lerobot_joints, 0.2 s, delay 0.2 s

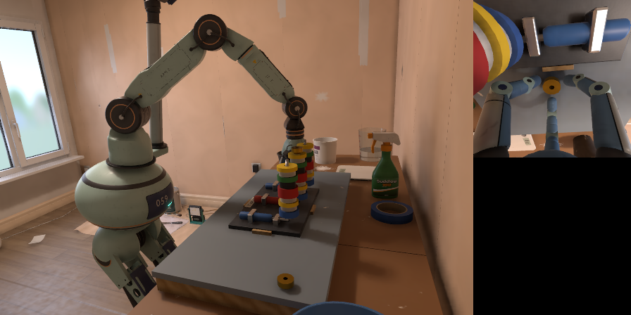R joints -21 40 94 -4 39 -121, 483 195 834, -1 1 -100, -82 57 1, 42, tips 0 -29 146, 25 15 147, -25 14 146. Torso joints 263. Base. Camera 713 -818 1196, -39 88 -25, 92 38 -8
{"j1.pos": -20.7, "j2.pos": 39.7, "j3.pos": 93.6, "j4.pos": -4.2, "j5.pos": 39.0, "j6.pos": -121.4, "grip.pos": 30, "thumb_x.pos": 0.0, "thumb_y.pos": -29.1, "thumb_z.pos": 146.2, "index_x.pos": 25.3, "index_y.pos": 14.7, "index_z.pos": 147.0, "middle_x.pos": -25.5, "middle_y.pos": 14.3, "middle_z.pos": 146.1, "t1.pos": 263.2, "forward.pos": 0.0, "left.pos": 0.0, "turn_left.pos": 0.0}

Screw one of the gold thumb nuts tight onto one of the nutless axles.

{"j1.pos": -20.7, "j2.pos": 40.4, "j3.pos": 93.5, "j4.pos": -4.3, "j5.pos": 38.2, "j6.pos": -121.2, "grip.pos": 19, "thumb_x.pos": 0.0, "thumb_y.pos": -21.8, "thumb_z.pos": 146.2, "index_x.pos": 17.6, "index_y.pos": 10.6, "index_z.pos": 146.4, "middle_x.pos": -19.1, "middle_y.pos": 11.0, "middle_z.pos": 146.2, "t1.pos": 263.2, "forward.pos": 0.0, "left.pos": 0.1, "turn_left.pos": 0.0}
